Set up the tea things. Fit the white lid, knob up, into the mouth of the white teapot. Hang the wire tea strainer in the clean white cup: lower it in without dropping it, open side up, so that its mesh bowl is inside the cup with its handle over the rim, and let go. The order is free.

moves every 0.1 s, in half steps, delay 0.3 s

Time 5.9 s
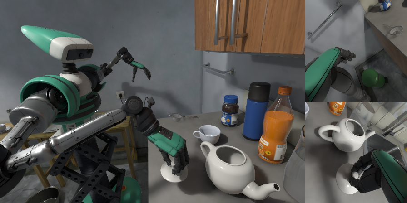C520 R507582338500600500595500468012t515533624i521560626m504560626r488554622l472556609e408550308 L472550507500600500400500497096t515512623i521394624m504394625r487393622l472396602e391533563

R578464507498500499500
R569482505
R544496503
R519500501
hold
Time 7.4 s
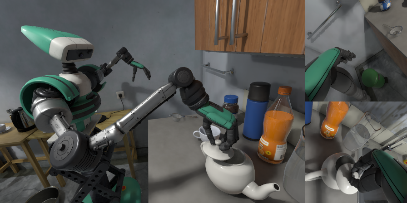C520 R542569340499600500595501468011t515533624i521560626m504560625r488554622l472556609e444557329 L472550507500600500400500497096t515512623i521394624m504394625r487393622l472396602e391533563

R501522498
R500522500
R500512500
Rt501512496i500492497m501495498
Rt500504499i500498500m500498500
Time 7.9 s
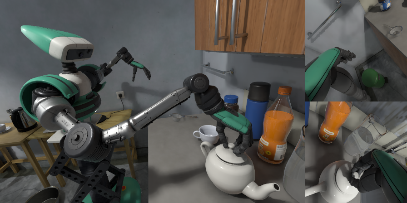C520 R550574340500600500595500468011t515533624i521560626m504560625r488554622l472556609e448555333 L472550507500600500400500497096t515512623i521394624m504394625r487393622l472396602e391532563

Rt500499500i500501500m500501500r500501500l500501500
Rt500499500i499502500m500502500r500502500l500502500
Rt500499500i500502500m500502500r500503500l500503500
Rt500498500i500502500m500503500r500503500l500503500
R500502500t500495500i500506500m500507500r500507500l500507500
Rt500492500i500508500m500511500r500511500l500513500
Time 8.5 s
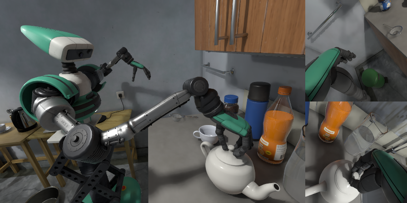C520 R550575340500600500595500468015t515531624i521562626m504561625r488555622l472558609e448556333 L472550507500600500400500497096t515512623i521394624m504394625r487393622l472396602e391532563

R500500500t500494500
Rt500497500m500503500r500508500
Rm500499500
hold
hold
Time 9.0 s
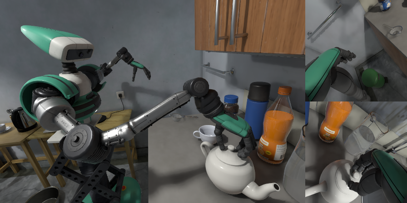C520 R550576340500600500595500468032t515524624i521570626m504572625r488567622l472571609e448556333 L472550507500600500400500497096t515512623i521394624m504394625r487393622l472396602e391533563

hold
R500470502t500495500i500505500m500505500r500506500l500506500
R499442511t500489500i500511500m500511500r500511500l501509500
R494438543499504502500t500485500i500515500m500515500r500513500l501516500
R487460578499506504500t500483500i500517500m500517500r500515500l501513499
R483486603498510507500t500484500i500515500m500515500r500516500l500511497e523488525
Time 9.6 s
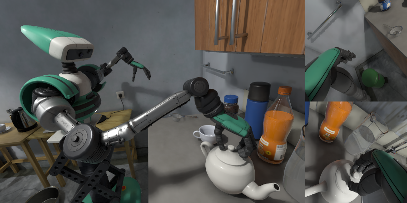C520 R550574340500600500595500468034t515523624i521571626m504571625r488572622l472573609e448555333 L472550507500600500400500497096t515512623i521394624m504394625r487393622l472396602e391533563

R483506612498510509500l500508497
R482516614498510509500i500504499l499507498
R482518614498510507500l499506498e526490539
R482518614498512507500e529478540
R482516614498510507500e530470544
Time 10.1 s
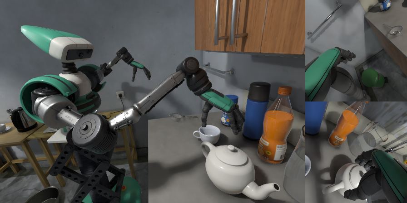C520 R547566359496600499593503463080t515499625i521595626m504594625r487595622l473591609e453551339 L472550507500600500400500497096t515512623i521394624m504394625r487393622l472396602e391533563

R482518614500510508500e529470550
R483516612500510508500e530468558
R483518612498512509500e528470567
R481518612498510507500e528476577
R482518614498510507500
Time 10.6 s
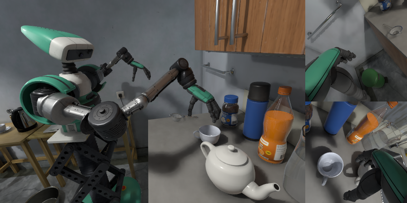C520 R542571387490599498589508454083t515498624i521596625m504596625r487596622l472596607e460546349 L472550507500600500400500497096t515512623i521394624m504394625r487393622l472396602e391533563

R482516614498510507500e518484593
R482516614500510506500e515470597
R483518612500512506500e506468602
R483516612498512507500e496476619
R481520612498510507500e485478628
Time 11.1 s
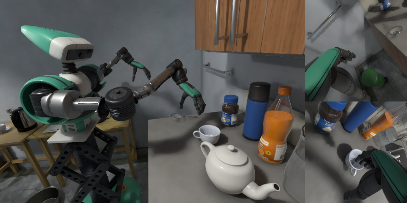C520 R537575416483599497583513446083t515498624i521596625m504596625r487596622l472596607e467541370 L472550507500600500400500497096t515512623i521394624m504394625r487393622l472396602e391533563

R478530609500510506500e471482629
R479544596499510504500e458498626
R479556563e469518580
R481562530
R491540504
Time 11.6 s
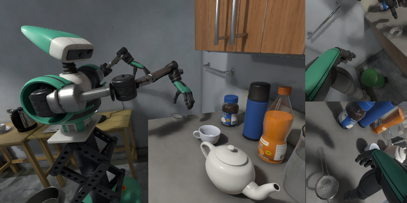C520 R532581444476597498577517438083t515498624i521596625m504596625r487596622l472596607e464534399 L472550507500600500400500497096t515512623i521394624m504394625r487393622l472396602e391533563

R495520497
hold
hold
hold
hold
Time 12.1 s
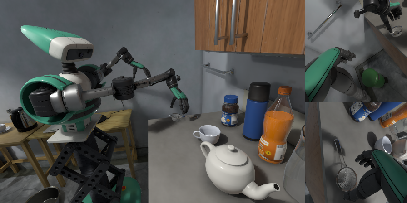C520 R528592453476597498575518436083t515498624i521596625m504596625r487596622l472596607e461539409 L472550506500600500400500497096t515512623i521394624m504394625r487393622l472396602e391533563

R496516499500502500500t500502500i500498500m500498500r500498500l500499500
R492534500t500504501i500497501m500499500
R490544501500502500500t500502500i500499500m500499500r500499500
R492538500500502500500
R492532500498504500500
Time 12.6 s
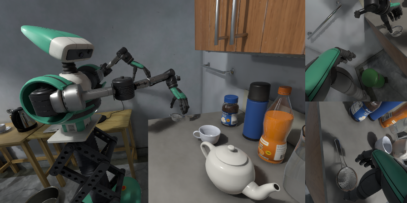C520 R528593453476597498575518436082t515498624i521595625m504595625r487596622l472595607e461539409 L472550507500600500400500497096t515512623i521394624m504394625r487393622l472396602e391533563

R494522500
R496512501
hold
hold
Rt500502500i500496500m500497500r500498500l499497501
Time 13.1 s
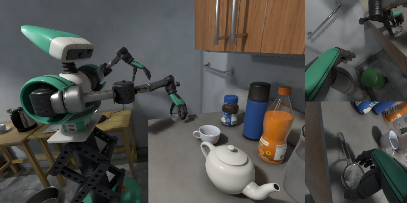C520 R526602453475597498573517434079t515500625i521594625m504594625r488595622l473591608e461544408 L472550507500600500400500497096t515512623i521394624m504394625r487393622l472396602e391533563

Rt500508500i500490500m500492500r500492500l499494501
Rt500511500i500487500m500488500r500489500l499496500
Rt500511500i500494500m500488500r500489500l500500499
Rt500503500i500495500m500495500r500495500
Rt500500499i500498500m501500500r500494500l499501498
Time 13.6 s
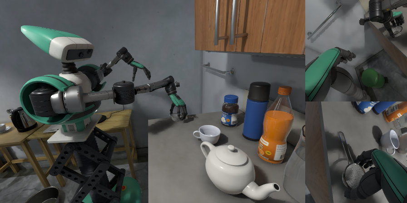C520 R526603453475597498573517434068t515505625i521587625m504589625r488590622l473584611e460544409 L472550507500600500400500497096t515512623i521394624m504394625r487393622l472396602e391533563

Rt500505500i500496500m501499500l499497498
Rt500511500i500495500
Rt500512500m500497499
Rt500512499i499492499m500495499r500499500
Rm500494499r500498499l500498500
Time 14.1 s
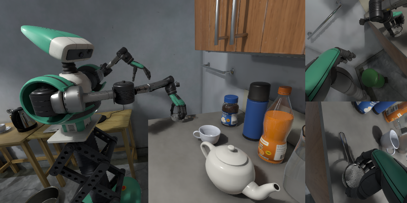C520 R526603453475597498573517434059t515509624i521582625m504583626r488579622l473581609e460544409 L472550507500600500400500497096t515512623i521394624m504394625r487393622l472396602e391533563

hold
Rr500498500
hold
R501488496
R504466491
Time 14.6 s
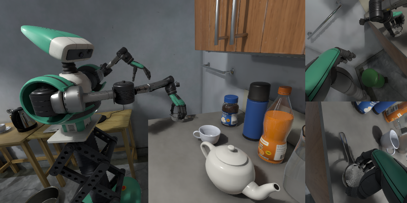C520 R526603453475597498573517434057t515510624i521581625m504583625r487578621l473578609e460544409 L472550507500600500400500497096t515512623i521394624m504394625r487393622l472396602e391533563

R512450474501494498500
R522450451501482498500
R532454426501472498500
R541458409501468498500
R545458402503466497500
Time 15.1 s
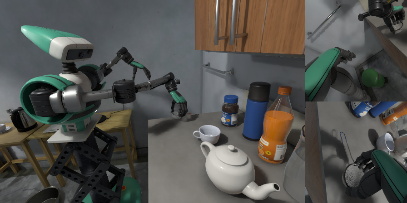C520 R528596450477597497575516436057t515510624i521581625m504582625r487577622l473578609e462541405 L472550507500600499400500497096t515512623i521394624m504394625r487393622l472396602e391533563

R545460402503464497500
R545464402503464497500
R544472400503466495500
R546482397503466495500
R547492395501468496500
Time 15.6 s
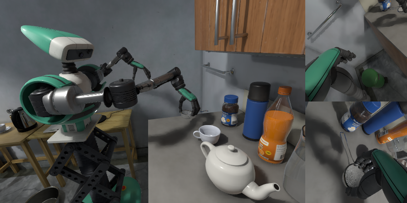C520 R538586427481598493591515461057t515510624i521581625m504582625r487577622l473578609e467536379 L472550507500600500400500497096t515512623i521394624m504394625r487393622l472396602e391533563

R545498402501470498500
R538500416501474498500
R526500442501480498500
R513500472501490498500
hold
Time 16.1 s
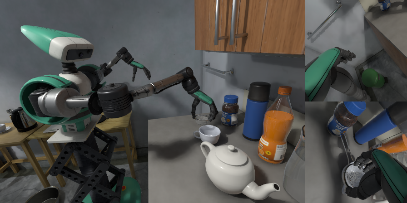C520 R550583402486598490598513488057t515510624i521581625m504582625r487577622l473578609e465535359 L472550507500600500400500497096t515512623i521394624m504394625r487393622l472396602e391533563

hold
hold
R499518490
R501536479
R501544481
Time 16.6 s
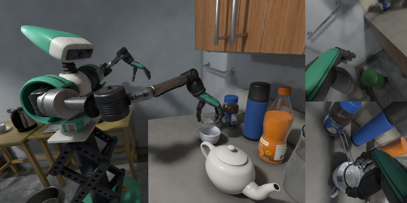C520 R553583396488599489599511495057t515510624i521581625m504582625r487577622l473578609e463535355 L472550507500600500400500497096t515512623i521394624m504394625r487393622l472396602e391533563

R500536494
R500528500
R498522500
R498512500
Rt500509500i500495500m500497500
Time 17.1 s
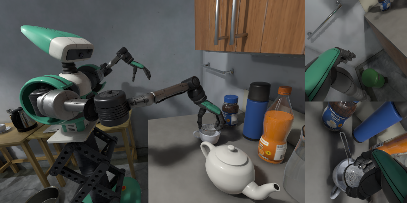C520 R553591393488599489599512494057t515510624i521581625m504582625r487577622l473578609e463539353 L472550507500600500400500497096t515512623i521394624m504394625r487393622l472396602e391533563

R500502498t500503500i500498500m500499500r500499500
Rt500499500i500501500m500501500r500501500l500501500
Rt500499500i500501500m500502500r500502500l500502500
Rt500499500i500502500m500502500r500503500l500503500
R500500500t500498500i500503500m500503500r500503500l500503500
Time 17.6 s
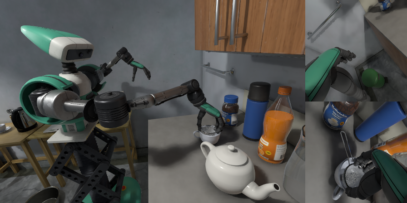C520 R553593393488599489599511494058t515509624i521581625m504583625r487577622l473578609e463540353 L472550507500600500400500497096t515512623i521394624m504394625r487393622l472396602e391533563

Rt500495500i500506500m500506500r500506500l500505500
Rm500507500r500509500l500510500
Rm500506500r500510500
Rt500501500m500502500r500508499
Rm500499500r500506499
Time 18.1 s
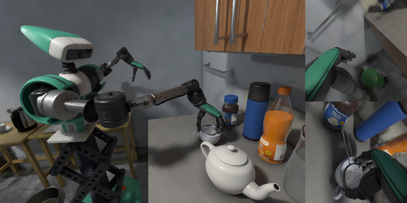C520 R553593393488599489599511494068t515504624i521587625m504587625r487583622l472584609e463540353 L472550507500600500400500497096t515512623i521394624m504394625r487393622l472396602e391533563

Rt500502500m500498500
hold
hold
R502498500
R500494500t501502500r500502501
R500492500r500501501
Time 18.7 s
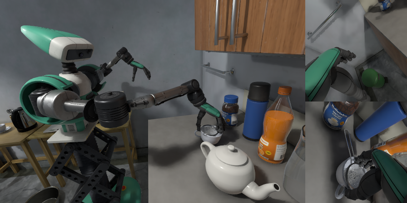C520 R553593393488599489599511494070t515504624i521589625m504590625r488591621l472590609e463540353 L472550507500600500400500497096t515512623i521394624m504394625r487393622l472396602e391533563

R500490500t500501500r500499501
R500488498t500499500r500497500
R500486500t500499500
R500486500r500498500
R500486500r500499500
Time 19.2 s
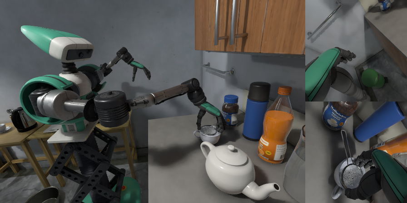C520 R553591393488599489599511494068t515506624i521588625m504588625r487592622l472590609e463539353 L472550507500600500400500497096t515512623i521394624m504394625r487393622l472396602e391533563

R500490500
hold
hold
hold
R500468500
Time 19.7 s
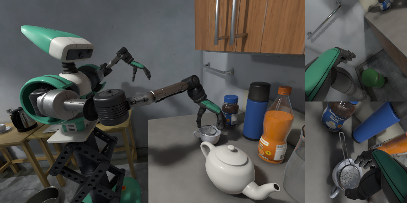C520 R553589393488599489599511494069t515505624i521588625m504588625r488589622l472590609e463538353 L472550507500600500400500497096t515512623i521394624m504394625r487393622l472396602e391533563

R494438500
R470416495501500498500
R440420491505500495500
R412432488508500492500e455488413
R395448486508500492500
R386460484508500492500
